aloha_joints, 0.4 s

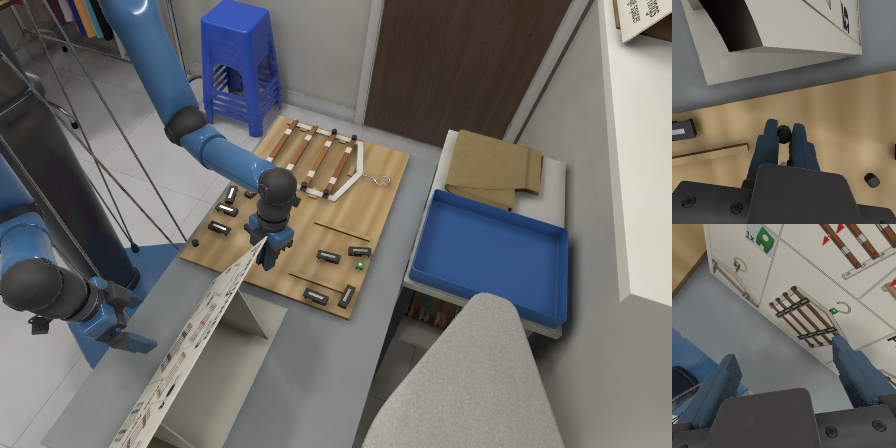R joints 30 -13 134 26 -111 -68, 366 -276 136, 33 29 -90, 75 -66 6, 94. L joints -24 20 85 12 -104 -85, 500 -21 66, -7 -19 -98, -93 37 -1, 15. Torso joints 670. Base. Camera 770 -510 920, -14 60 -78, 94 33 8
[-0.416, 0.354, 1.486, 0.215, -1.819, -1.477, 0.16, 0.530, -0.221, 2.345, 0.460, -1.936, -1.186, 1.00, 0.670, 0.000, 0.000, 0.000]

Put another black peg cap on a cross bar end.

[-0.200, 0.220, 1.687, 0.219, -1.931, -1.661, 0.00, 0.531, -0.221, 2.344, 0.460, -1.936, -1.187, 1.00, 0.670, 0.000, 0.000, 0.000]
